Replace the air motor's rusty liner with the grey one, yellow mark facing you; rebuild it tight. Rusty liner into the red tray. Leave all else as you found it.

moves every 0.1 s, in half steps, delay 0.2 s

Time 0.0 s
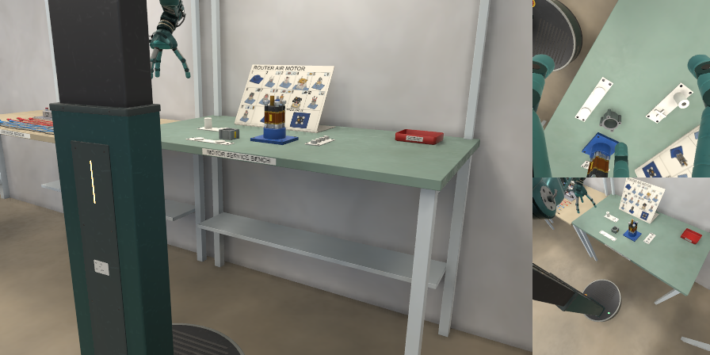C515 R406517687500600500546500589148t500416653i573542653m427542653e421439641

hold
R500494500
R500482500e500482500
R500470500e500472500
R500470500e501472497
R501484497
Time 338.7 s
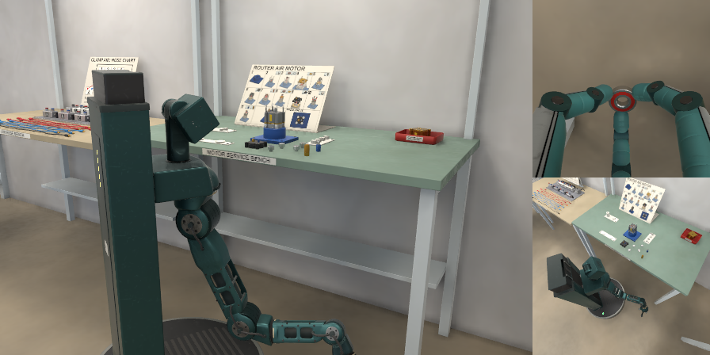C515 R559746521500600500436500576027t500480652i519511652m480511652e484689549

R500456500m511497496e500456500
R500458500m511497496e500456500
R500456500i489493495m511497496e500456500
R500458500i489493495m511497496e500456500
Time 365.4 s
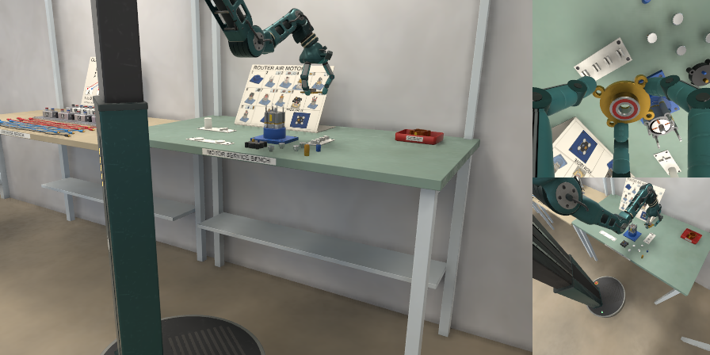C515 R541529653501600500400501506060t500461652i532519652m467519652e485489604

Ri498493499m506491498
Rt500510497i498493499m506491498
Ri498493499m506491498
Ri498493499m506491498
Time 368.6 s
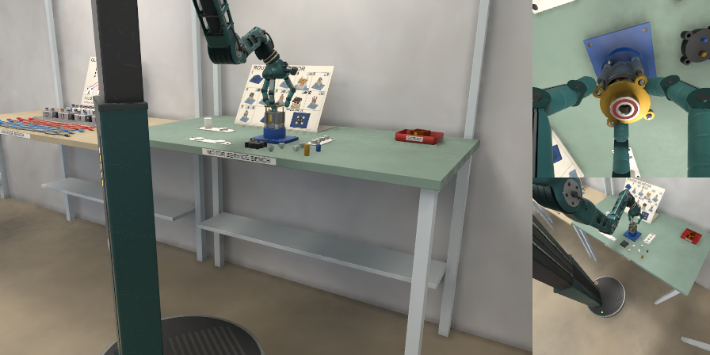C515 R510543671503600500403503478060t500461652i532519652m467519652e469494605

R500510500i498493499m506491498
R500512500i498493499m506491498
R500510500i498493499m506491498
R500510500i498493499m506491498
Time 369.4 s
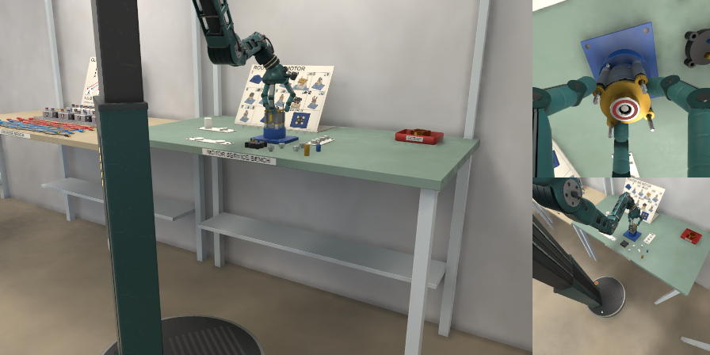C515 R510547671503600500403503478060t500461652i532519652m467519652e469494605

R500502500i498493499m506491498
Ri498493499m506491498
Ri498493499m506492498
Rt500506499i499496500m503495499
R500500500t500501500i500499500m501499500
Rt500499500i501500500m499500500
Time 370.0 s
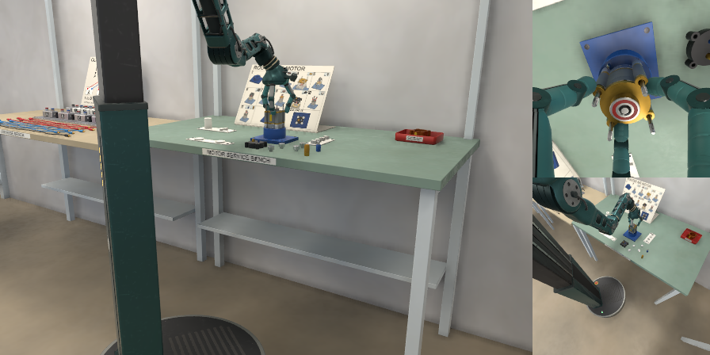C515 R510548671503600500403503478060t500461652i532519652m467519652e469494605

R500498500t500499500i501501500m499501500
Rt500498500i502501500m498501500
R500496500t500498500i503502500m498501500
R500492500t500497500i503502500m497502500
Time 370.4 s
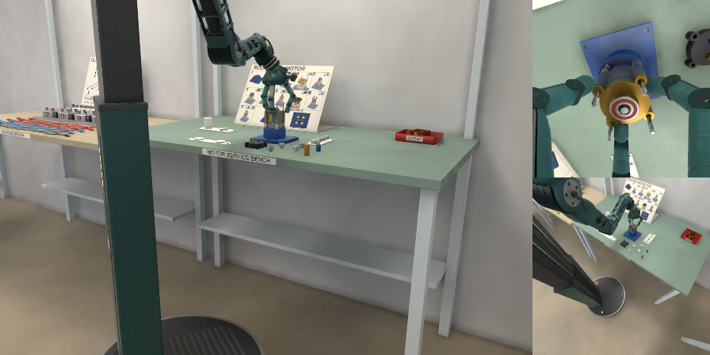C515 R510547671503600500403503478063t500458652i533519652m465520652e469494605

R500482500t500498500i503502500
R499462498m498501500
R499434496i502501500
R489426479t500496500i505503500m496502500
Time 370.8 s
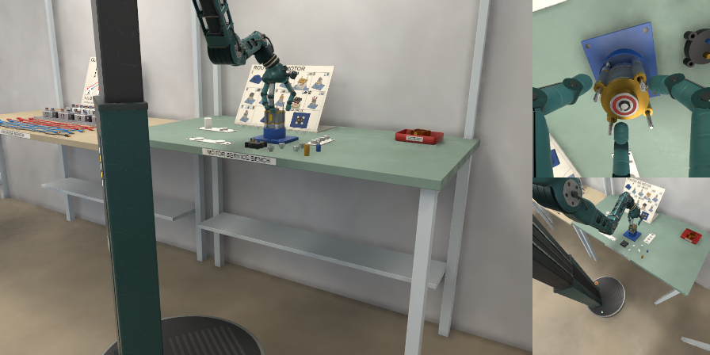C515 R510545671503600500403503478070t500456652i537521652m463522652e469494605

R466448442501502502500t500495500m495503500
R445482405499504503500
R437504388499504503500
R440528391499504503500
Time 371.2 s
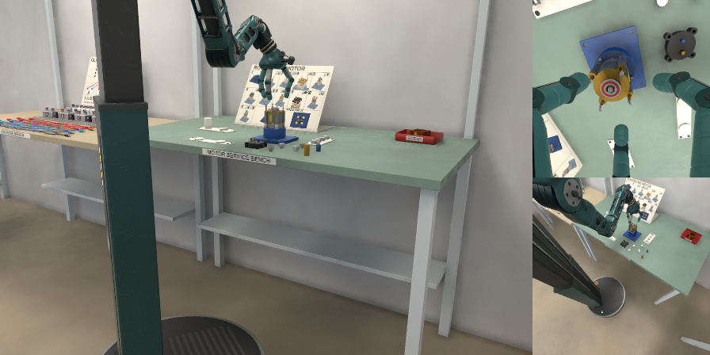C515 R506533663503600501402503479079t500452652i541524652m459524652e467496602

R451564409499506503500i501501501
R465592434
R481600462497504503500
R490590484
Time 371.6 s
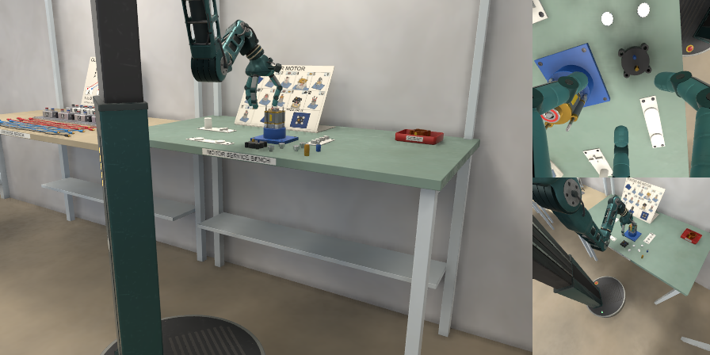C515 R494541643502600501402502482082t500451652i543525652m458524652e459506583

R496566495501502502500
R499538498
R500514500
R500504500
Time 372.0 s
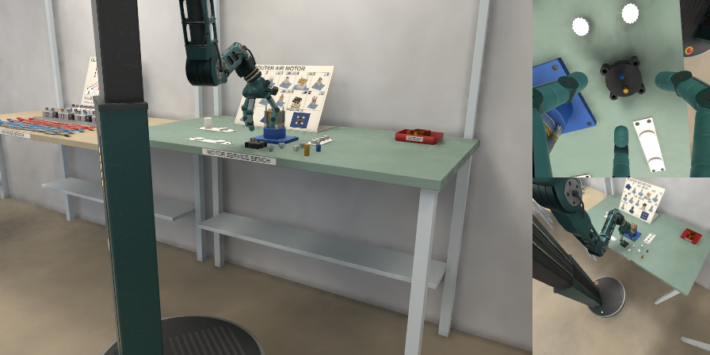C515 R493557640500600500401500483082t500451652i543525653m458524652e457508574

hold
hold
R500512500
R502526499
R502546499
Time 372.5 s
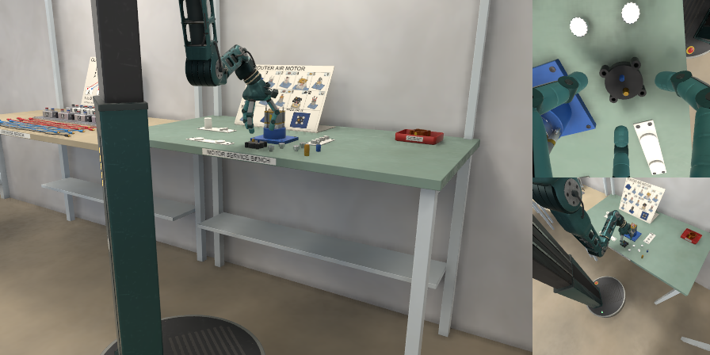C515 R493559640500600500401500484082t500451652i543525653m458524652e457508574

R502558499
R499552498
R500534500500500500500t500503500i498499500m502499501
R500516500t500508500i493496500m507496501
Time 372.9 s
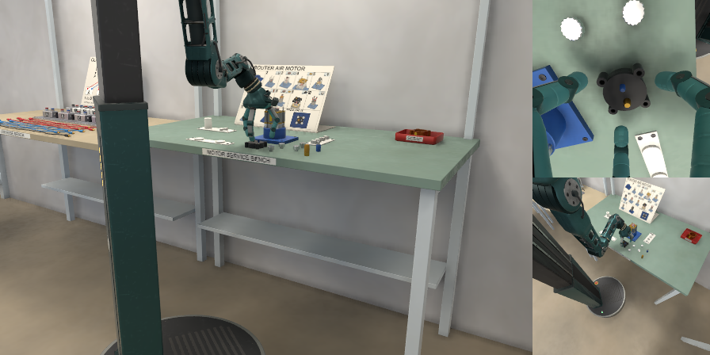C515 R493567640500600500401500484082t500451652i543525653m458524652e457508573

R500506500t500512500i490494500m510494500
R500502500t500512500i489494500m511494500
Ri490494500m510494500
Rt500505498i494496498m507496498
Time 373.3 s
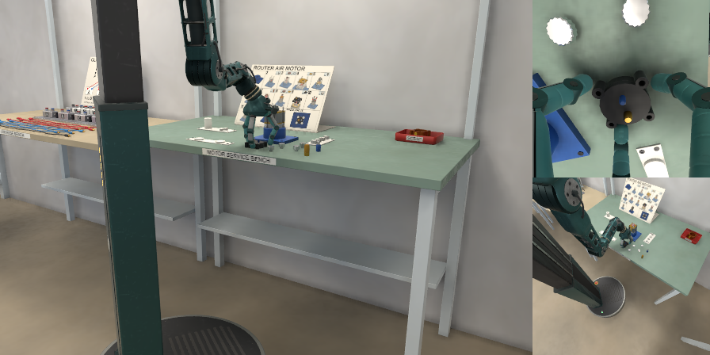C515 R493572640500600500401500484068t500458653i537521653m463521653e457508574

Rt500512496i487492495m514492495
Rt500518494i482489492m520488492
Ri483490493m519489492
Rt500520494i482489493m521487492
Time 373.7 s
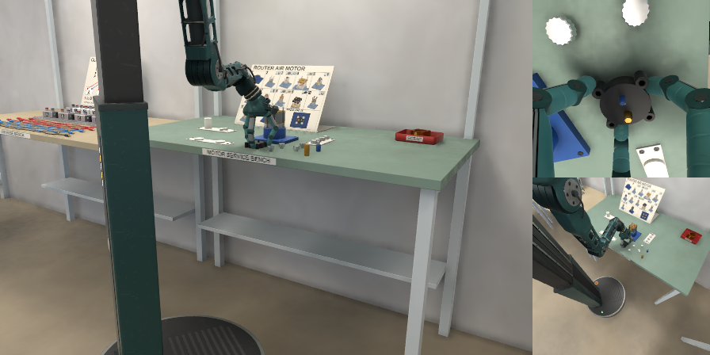C515 R493572640500600500401500484060t500460653i532519653m467519653e457508574

Rm520487492
R500496500m520487492
R500486500i482489493m520487492
R500468500i483489493m520487492
R500438500i483489493m519486492
R501410502i483488493m519486492
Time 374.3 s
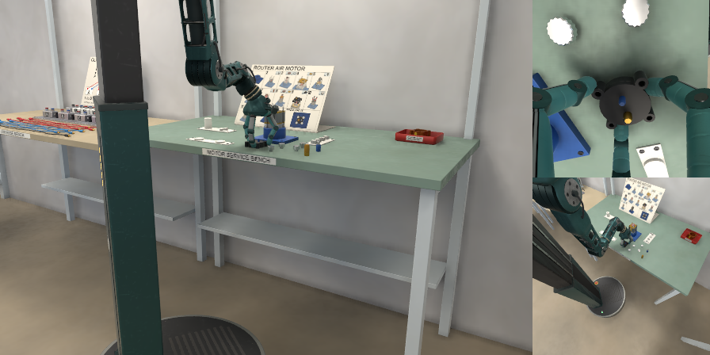C515 R493571640500600500401500484058t500461652i531518652m468519652e457508574

R505386509500498500500i483488493m519486492
R510376518498496501500i483488493m519486492
R522380539498496501500i483488493m519486492
R535396562498496501500i483488493m519485492
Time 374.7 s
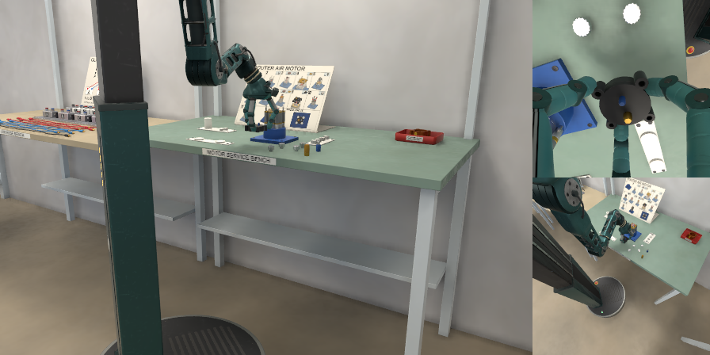C515 R493554640500600501401500483058t500461652i531518652m468519652e457508575

R549430589500496500500i483488493m519485492
R558466605500496500500i483488493m519485492
R558490605500496500500i483487493m518485492
R551500590i484487493m518484492
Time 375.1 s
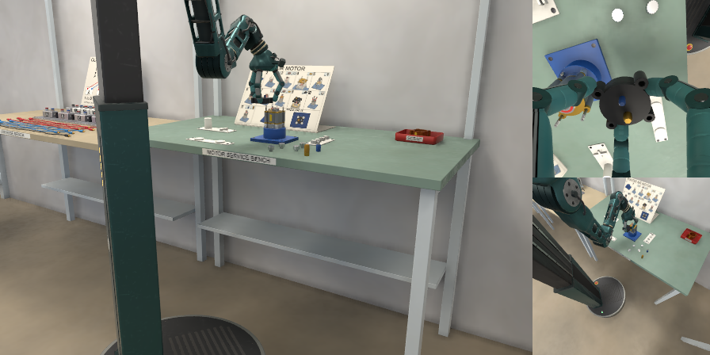C515 R500534652500600500402500480058t500461652i531518652m468519652e463503591

R532514559502498499500i484487493m518484492
R515522527i484487494m518484492
R502518506i484487494m518484492
R500508500i484487494m518483492
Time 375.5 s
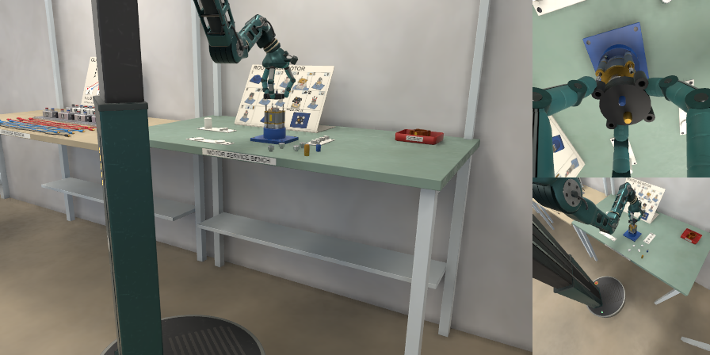C515 R510533670500600499402500478058t500461652i531518652m468519652e470493607

Ri484487493m518483492
Ri484486493m518483492
Ri484486494m517483492
R499502498i484486494m517483492
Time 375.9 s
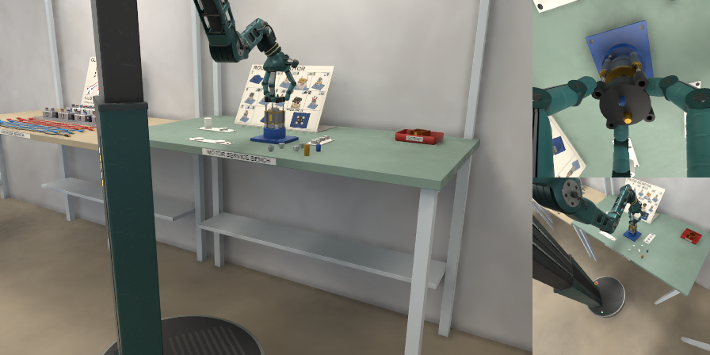C515 R510536671500600500402500478058t500461652i531518652m468518652e470493607

R499506496501498497500i485486494m517483492
R499508498i485486494m517483492
R497510499i485486494m517483492
R500508500i485486494m517482492
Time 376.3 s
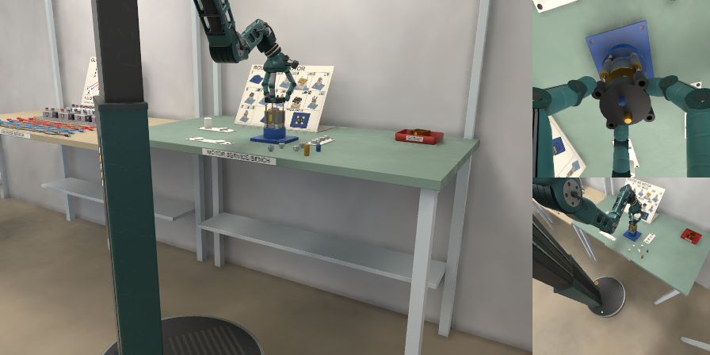C515 R510537671501600501403501478058t500461652i531518652m468519652e470493606

R500510500i485486494m517482492
R500510500i485486494m517482492
R499512498i486486494m517482492
R499510498i486486494m517482492
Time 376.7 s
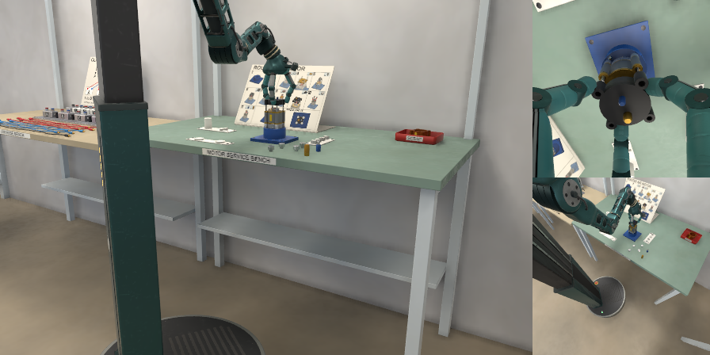C515 R510539671501600501403501477058t500461652i531518652m468518652e470494605

R501510497i486486494m516482492
R499510498i486486494m516482492
R499510498i486486494m516482492
R499514498i486486494m516482492
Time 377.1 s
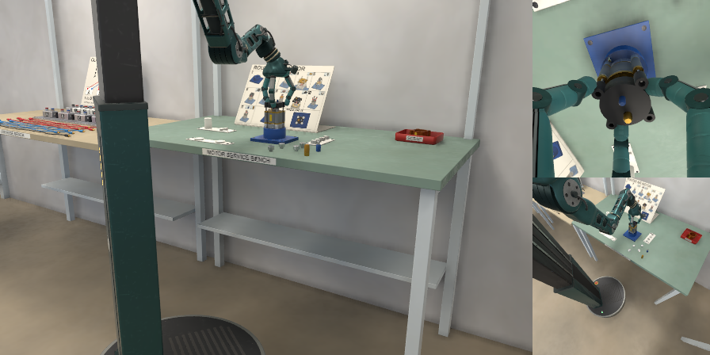C515 R510541671501600501403501477058t500461652i531518652m468518652e469494605

R500514500i487486495m516482493
R500512500i487486495m516482493
R499508498i487486495m516482493
Ri487486495m516482493
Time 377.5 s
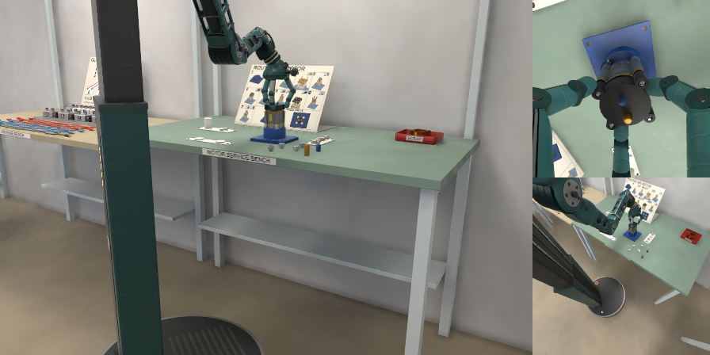C515 R510543671501600501403501477058t500461652i531518652m468518652e469494605

Ri487486495m516481493
Ri487486495m516481493
Ri488486495m515481493
Rt500515496i490490497m512486495
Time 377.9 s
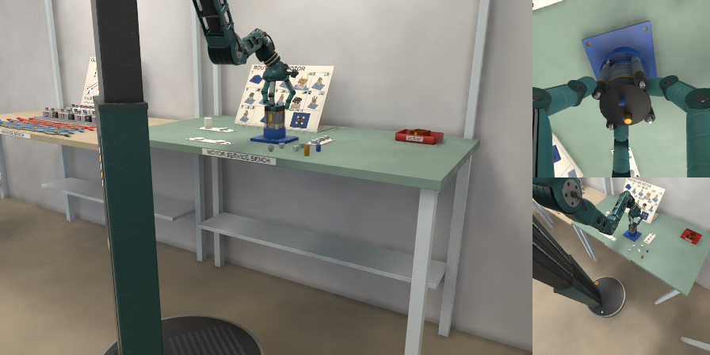C515 R510544671501600501403502477058t500461652i531518652m468518652e469494605

Rt500505499i497496499m504495499
Rt500499500i501500500m499500500
R500500500t500499500
Rt500499500i502501500m499501500
R502498499t500498500i502501500m498501500
R502496499t500496500i506503500m496503500
R500484500t500496500m495503500
R499468498500502500500t500499500
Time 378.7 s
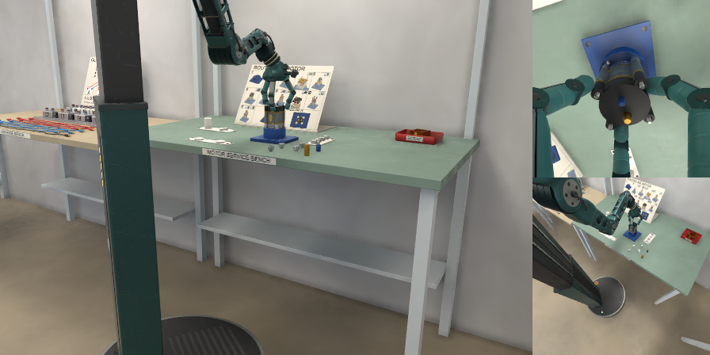C515 R510544671501600501403501477064t500458653i533519652m465520652e469494605

R502444487500506500500m499501500
R504432467500510500500t500503500i498499500m502499500
R508450428500512500500t500508500i493496500m508496500
R510482391498516501500t500512500i490494500m510494500
